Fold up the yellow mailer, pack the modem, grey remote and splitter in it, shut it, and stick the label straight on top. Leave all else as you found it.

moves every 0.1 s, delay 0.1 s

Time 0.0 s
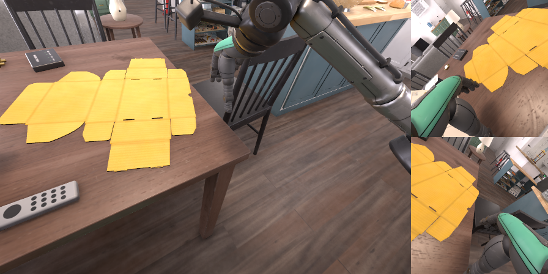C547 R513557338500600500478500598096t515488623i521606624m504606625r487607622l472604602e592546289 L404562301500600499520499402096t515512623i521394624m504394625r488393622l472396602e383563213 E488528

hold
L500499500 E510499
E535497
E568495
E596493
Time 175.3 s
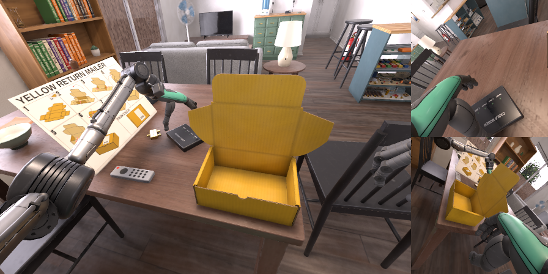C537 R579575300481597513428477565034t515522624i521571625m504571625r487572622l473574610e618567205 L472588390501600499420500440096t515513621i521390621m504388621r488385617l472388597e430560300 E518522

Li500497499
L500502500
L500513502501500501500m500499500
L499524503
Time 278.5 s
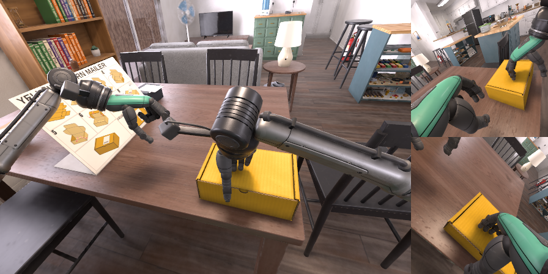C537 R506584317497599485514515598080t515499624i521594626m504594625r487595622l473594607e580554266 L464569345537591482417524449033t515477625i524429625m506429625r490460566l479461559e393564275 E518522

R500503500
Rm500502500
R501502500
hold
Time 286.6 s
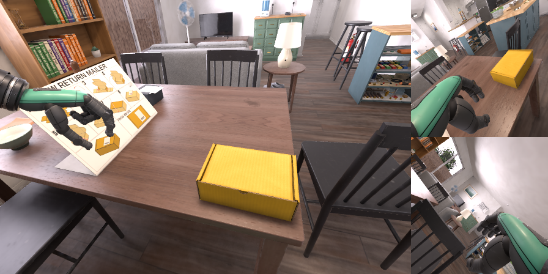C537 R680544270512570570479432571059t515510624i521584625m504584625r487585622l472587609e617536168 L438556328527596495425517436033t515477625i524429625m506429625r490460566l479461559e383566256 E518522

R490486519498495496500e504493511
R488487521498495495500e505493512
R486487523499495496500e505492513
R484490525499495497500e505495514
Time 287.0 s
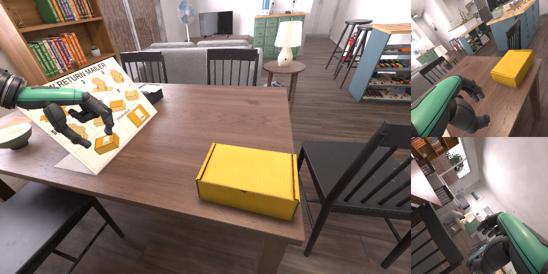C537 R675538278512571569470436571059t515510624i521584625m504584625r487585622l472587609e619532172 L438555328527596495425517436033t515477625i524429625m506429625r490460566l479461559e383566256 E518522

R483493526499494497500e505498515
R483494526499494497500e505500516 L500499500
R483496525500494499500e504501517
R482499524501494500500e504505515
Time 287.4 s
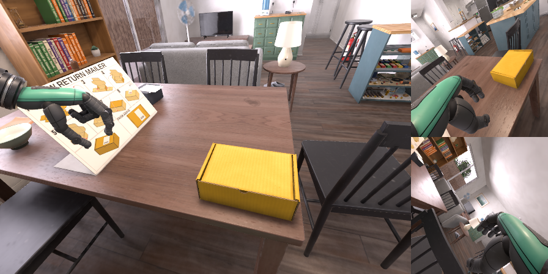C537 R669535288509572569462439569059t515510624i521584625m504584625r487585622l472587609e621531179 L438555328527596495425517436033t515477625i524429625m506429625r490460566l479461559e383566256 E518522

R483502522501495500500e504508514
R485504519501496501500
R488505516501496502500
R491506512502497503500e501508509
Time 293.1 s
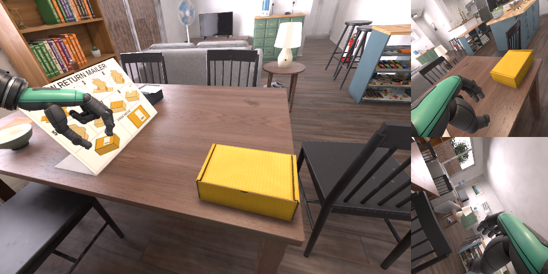C537 R680530279526571566466443575059t515510624i521584625m504584625r487585622l472587609e621536176 L438556328527596495425517436033t515477625i524429625m506429625r490460566l479461559e383566256 E518522

R485498528500495498500e504497515
R484498528501495500500e504497515
R484504526500495501500
R484507525500495501500
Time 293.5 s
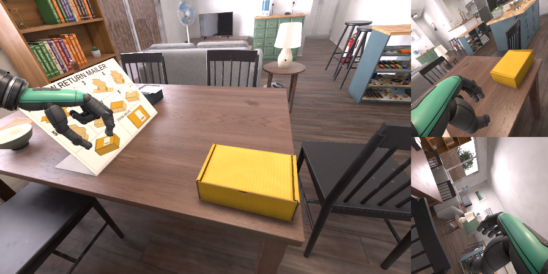C537 R673530291522571567460444572059t515510624i521584625m504584625r487585622l472587609e623534182 L438556328527596495425517436033t515477625i524429625m506429625r490460566l479461559e383566256 E518522

R485510523501495502500e503504513
R487512521501496503500e502505511
R489514518501496504500e502505510
R490514515502497505500e501503507
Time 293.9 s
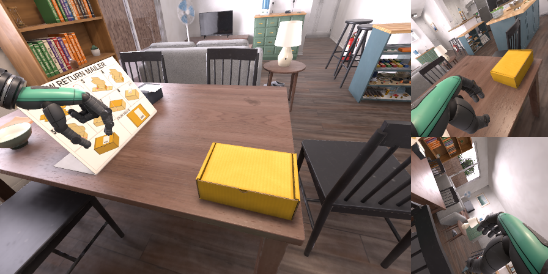C537 R667533300516571569457442570059t515510624i521584625m504584625r487585622l472587609e624534187 L438555328527596495425517436033t515477625i524429625m506429625r490460566l479461559e382565256 E518522

R492516512502498505500e500503505
R494517509502498505500e500504504
R497517506502499506500e500504503
R499517503501500506500e499531507 Le501500500
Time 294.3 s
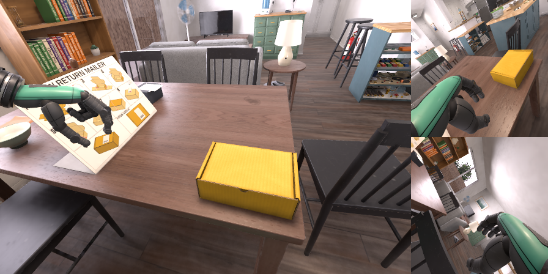C537 R663539305508570571459437566059t515510624i521584625m504584625r487585622l472587609e624535190 L438554327527596495425517436033t515477625i524429625m506429625r490460566l479461559e382565256 E518522

R500516501501501505500e499535507
R504525495501502507500e497538502
R512533489501504508500e496538497
R516533485501506509500e496533493
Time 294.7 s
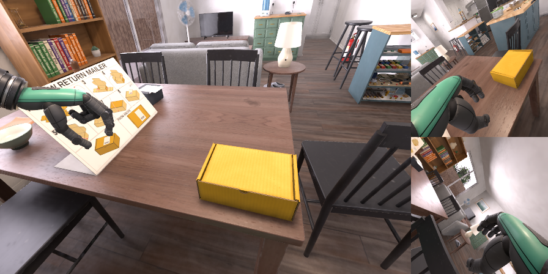C537 R660544309502569572461434564059t515510624i521584625m504584625r487585622l472587609e625541193 L438555328527596495425517436033t515477625i524429625m506429625r490460566l479461559e383566256 E518522

R515527485501505508500e496525493
R510515489501504505500e497514494
R504508495501502502500e498507497
R502506497501501501500
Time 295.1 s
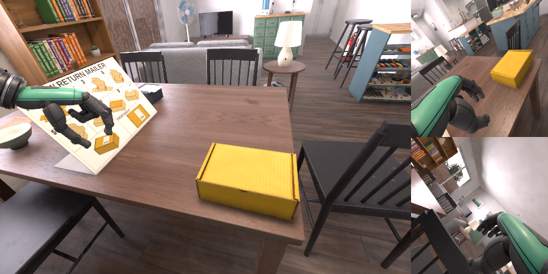C537 R665554304501568573472430566059t515510624i521584625m504584625r487585622l472587609e623550191 L438555328527596495425517436033t515477625i524429625m506429625r490460566l479461559e382565256 E518522

R502504497500501501500
R501504498
R500501499500500501500
R500500500
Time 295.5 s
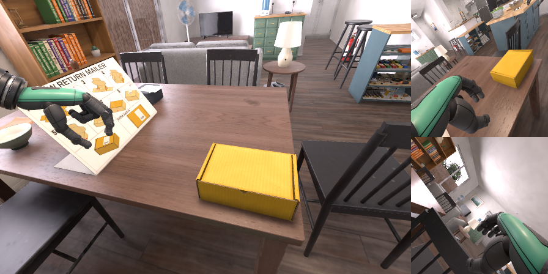C537 R666556303500568573473430566059t515510624i521584625m504584625r487585622l472587609e622551190 L438555328527596495425517436033t515477625i524429625m506429625r490460566l479461559e383566256 E518522

hold
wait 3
R500499500
R499498501
R499497502
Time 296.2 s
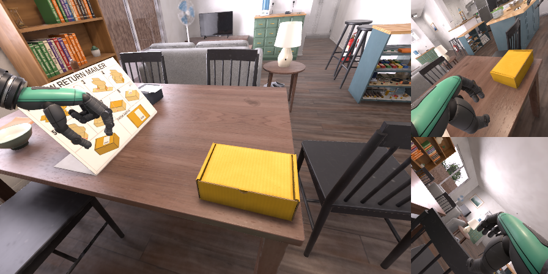C537 R666556303500568573474429566059t515510624i521584625m504584625r487585622l472587609e623552190 L438555328527596495425517436033t515477625i524429625m506429625r490460566l479461559e383566256 E518522

R499497502
hold
hold
R500499499
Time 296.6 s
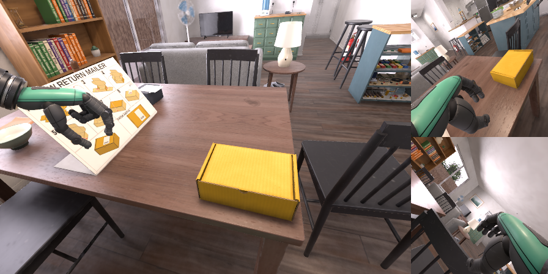C537 R666555304500568573474429566059t515510624i521584625m504584625r487585622l472587609e623551190 L438555328527596495425517436033t515477625i524429625m506429625r490460566l479461559e383566256 E518522

Rt500499500i500502500m500501500
Rt500494501i501508502m500504501r500493498l501497501
Rt500486500i501512501m501512501r500475488l503479499
Rt500482499i502517499m502518500r502459466l506457483
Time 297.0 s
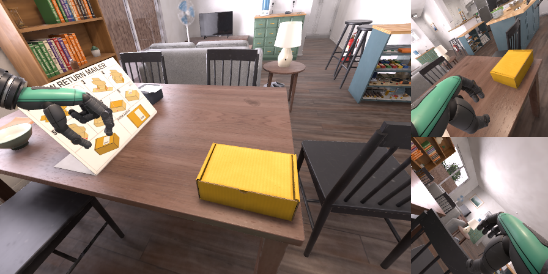C537 R666555304500568573474429566067t515506625i522590626m504587626r487580620l473585609e623551190 L438555328527596495425517436033t515477625i524429625m506429625r490460566l479461559e383566256 E518522

Rt500485498i502511498m502517499r503465453l506458462
Rt500491498i501508498r502483463l504476455
Rl501494472
Rl500501487
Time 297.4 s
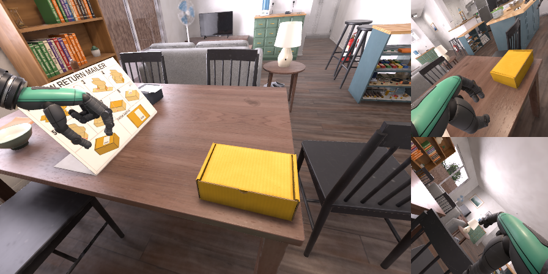C537 R666555304500568573474429566096t515489623i524604625m506606625r490540572l479538567e623551190 L438555328527596495425517436033t515477625i524429625m506429625r490460566l479461559e383566256 E518522

Rr500500498l500501496
Rr500500498l500501497
Rr500500498
Rr500500498 B501503503
Rr500500498 B505512514
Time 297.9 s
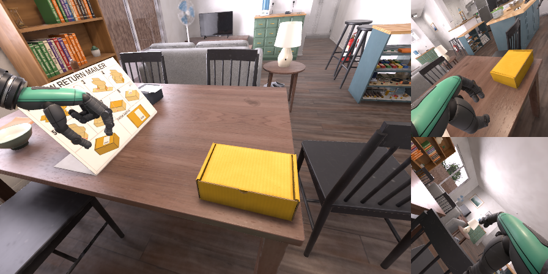C537 R666555304500568573474429566096t515488623i523605624m506606625r490540569l479539560e623551190 L438555328527596495425517436033t515477625i524429625m506429625r490460566l479461559e383566256 E518522

R499499501 B511524528
B516536542
B519546553
B521553561
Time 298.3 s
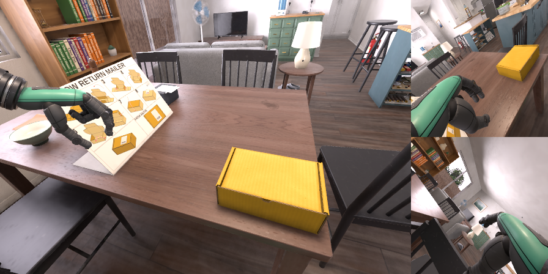C536 R666555304500568574474429565096t515488623i523605624m506606625r490540567l479539560e620552196 L438555328526596495425517436033t515477625i524429625m506429625r490460566l479461559e379566257 E518522

B522556565
B522556565
B521553562
B519547555
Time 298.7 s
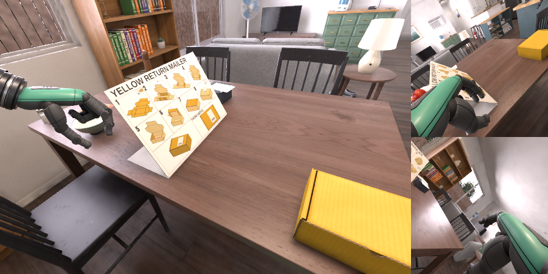C537 R666555304500568573474429566096t515488623i523605624m506606625r490540567l479539560e620551196 L438555328527596495425517436033t515477625i524429625m506429625r490460566l479461559e379566255 E518522

B515538545
B511527532
B506515517
B503505506
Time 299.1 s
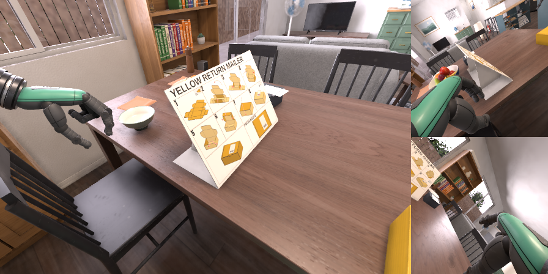C537 R666554304500568573473430566096t515488623i523605624m506606625r490540567l479539560e624551190 L438556328527596494425517436033t515477625i524429625m506429625r490460566l479461559e384565255 E518522

B505502504
B511504509
B518509514
B524512518
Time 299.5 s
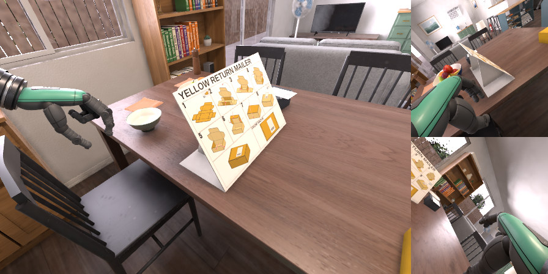C536 R666555304500568574474429565096t515488623i523605624m506606625r490540567l479539560e622552193 L438555328526596495425517436033t515477625i524429625m506429625r490460566l479461559e382566258 E518522

B528515522
B531517526
B535518529
B537519531
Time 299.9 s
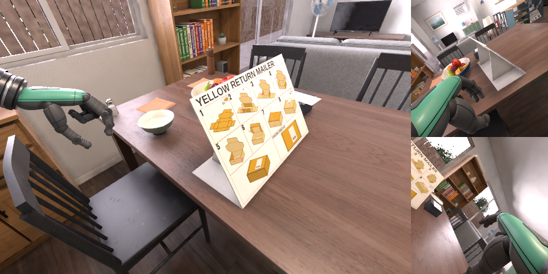C537 R666555304500568573474429566096t515488623i523605624m506606625r490540567l479539560e622551191 L438555328526596495425517436033t515477625i524429625m506429625r490460566l479461559e382566256 E518522

B539520532
B540521532
B540521532
B538521532
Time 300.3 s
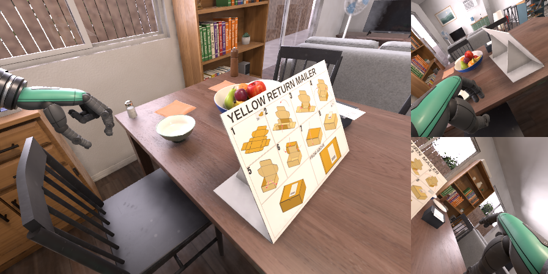C537 R666555304500568573474429566096t515488623i523605624m506606625r490540567l479539560e622551194 L438555328527596495425517436033t515477625i524429625m506429625r490460566l479461559e381566257 E518522

B536519531
B534518528
B531516525
B527513522
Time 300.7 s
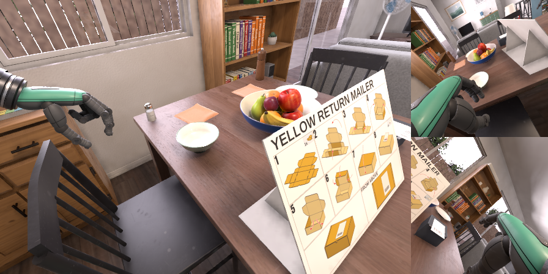C537 R666555304500568573474429566096t515488623i523605624m506606625r490540567l479539560e623551190 L438555328527596495425517436033t515477625i524429625m506429625r490460566l479461559e383566256 E518522

B521511518
B516508513
B510505508
B505502504
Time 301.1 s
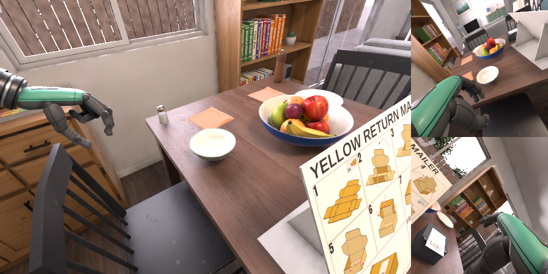C537 R666555304500568573474429566096t515488623i523605624m506606625r490540567l479539560e623551190 L438555328527596495425517436033t515477625i524429625m506429625r490460566l479461559e383565256 E518522

hold
hold
hold
hold
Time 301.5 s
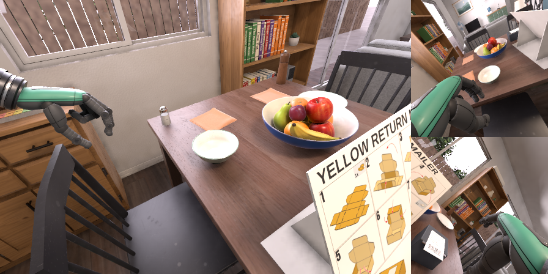C537 R666555304500568573474429566096t515488623i523605624m506606625r490540567l479539560e623551191 L438555328527596495425517436033t515477625i524429625m506429625r490460566l479461559e383566256 E518522

hold
hold
hold
hold
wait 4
